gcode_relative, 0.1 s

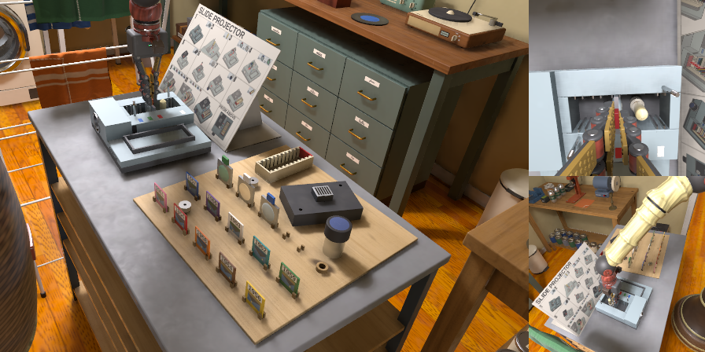R 550 525 101, 0 0 -100, 100 7 0, 5. Base. Camera 226 -590 671, 44 69 -58, 87 -48 10

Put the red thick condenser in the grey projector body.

G91 G1 X-0.1 Y-0.8 Z0.0 A-0.1 B0.1 C0.0 S20.0
